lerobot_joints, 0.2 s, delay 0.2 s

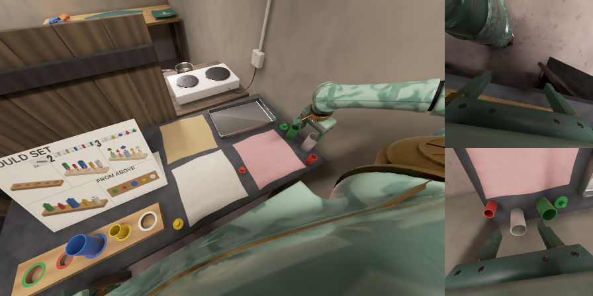R joints 67 94 -90 111 87 -82 139, 309 -562 144, 1 -30 -95, 100 1 0, 74. L joints -31 6 19 141 146 136 121, 171 327 65, 0 0 -100, 1 100 0, 110. Torso joints 382. Base. Head -28 55. Camera 114 -34 627, 50 -26 -82, -46 -89 0
{"right_j1.pos": 67.2, "right_j2.pos": 94.1, "right_j3.pos": -90.5, "right_j4.pos": 110.8, "right_j5.pos": 87.0, "right_j6.pos": -82.1, "right_j7.pos": 139.1, "right_grip.pos": 67, "left_j1.pos": -31.3, "left_j2.pos": 6.0, "left_j3.pos": 19.0, "left_j4.pos": 141.2, "left_j5.pos": 145.6, "left_j6.pos": 136.2, "left_j7.pos": 121.1, "left_grip.pos": 100, "t1.pos": 381.6, "forward.pos": 0.0, "left.pos": 0.0, "turn_left.pos": 0.0, "pan.pos": -27.7, "tilt.pos": 55.3}

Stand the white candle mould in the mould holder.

{"right_j1.pos": 66.1, "right_j2.pos": 95.4, "right_j3.pos": -90.7, "right_j4.pos": 106.2, "right_j5.pos": 86.8, "right_j6.pos": -78.1, "right_j7.pos": 134.1, "right_grip.pos": 67, "left_j1.pos": -31.3, "left_j2.pos": 6.0, "left_j3.pos": 19.0, "left_j4.pos": 141.2, "left_j5.pos": 145.5, "left_j6.pos": 136.2, "left_j7.pos": 121.1, "left_grip.pos": 100, "t1.pos": 381.6, "forward.pos": -0.1, "left.pos": 0.0, "turn_left.pos": 0.0, "pan.pos": -27.7, "tilt.pos": 55.3}
